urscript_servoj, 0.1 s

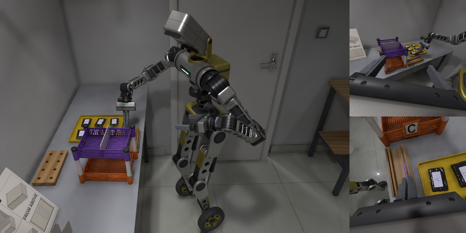R joints 23 46 -37 111 -115 67 -25, 428 -146 96, 26 51 -82, 90 -44 1, 3. L joints -30 36 64 132 -55 83 -53, 274 310 344, 56 -79 -27, -83 -54 -14, 110. Torso joints 472. Base. Camera 760 1219 1070, -36 -75 -56, -90 44 -1
servoj([0.4010, 0.8064, -0.6375, 1.9446, -2.0110, 1.1650, -0.4353]) # right
rq_move(249) # right
servoj([-0.5307, 0.6227, 1.1256, 2.3044, -0.9675, 1.4475, -0.9334]) # left
rq_move(0) # left
set_torso([0.472])
set_base([0.000, 0.000, 0.0000])

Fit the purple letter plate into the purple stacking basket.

servoj([0.4443, 0.7788, -0.6262, 2.0233, -2.1086, 1.2337, -0.2074]) # right
rq_move(254) # right
set_base([0.000, 0.000, 0.0001])
